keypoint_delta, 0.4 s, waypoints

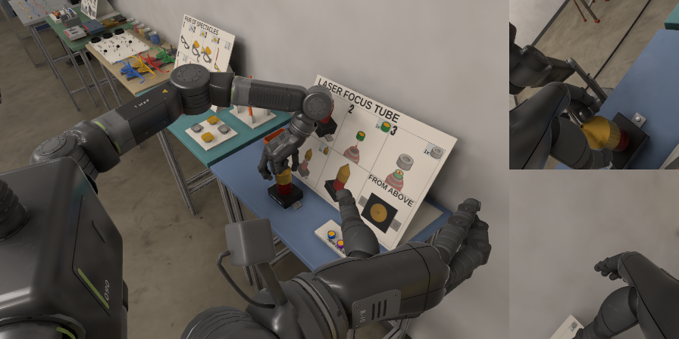R 111 285 241, 36 18 92, 93 -6 -35, 96, tips 15 -12 123, 21 106 124, 4 106 125, -13 107 122, -28 104 102. L -20 653 718, 0 100 -1, 97 0 23, 55, tips 15 -12 124, 24 -81 125, 6 -82 125, -10 -40 66, -21 -39 59. Base. Camera 756, -10 66 74, 99 14 0

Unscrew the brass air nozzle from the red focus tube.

R500500501 L500504501497500496505500502t500500500i500500500m500500500r500500500l500500500 B500500500
